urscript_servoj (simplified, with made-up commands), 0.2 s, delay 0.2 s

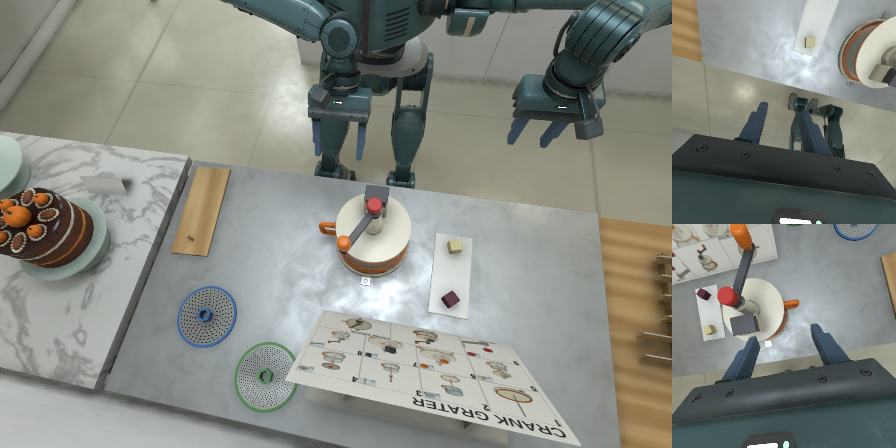R joints 131 15 -111 110 -84 69 91, 442 -8 1054, 47 1 -88, 2 -100 0, 72. L joints 129 63 -104 102 -69 107 41, 405 330 1110, -1 0 -100, 2 -100 0, 44. Torso joints 355. Base. Camera 839 103 1648, -37 -14 -92, -19 98 -7
right: servoj([2.2791, 0.2671, -1.9352, 1.9243, -1.4720, 1.2054, 1.5800])
right: rq_move(88)
left: servoj([2.2532, 1.1047, -1.8213, 1.7807, -1.1956, 1.8681, 0.7121])
left: rq_move(152)
set_torso([0.355])
set_base([0.000, 0.000, 0.0000])

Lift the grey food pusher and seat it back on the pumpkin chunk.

right: servoj([2.3558, 0.5605, -1.9937, 2.1086, -1.4744, 1.2152, 1.4548])
